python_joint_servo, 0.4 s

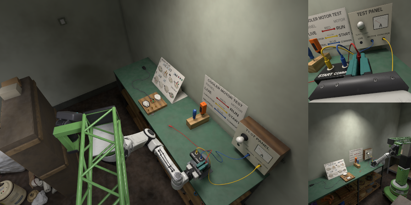R joints 32 50 120 118 47 -90 88, 311 -504 160, 31 -95 -2, -95 -31 0, 11. Torso joints 523. Base. Camera -170 -177 1336, 69 -8 -72, -21 -97 -10
arm.servo_j([0.556, 0.874, 2.099, 2.063, 0.821, -1.577, 1.532])
arm.gripper.move(0.011)
torso.move(0.523)
base.move(0.000, 0.000, 0.000)

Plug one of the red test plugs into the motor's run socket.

arm.servo_j([0.562, 0.887, 2.093, 2.077, 0.796, -1.588, 1.540])
arm.gripper.move(0.000)
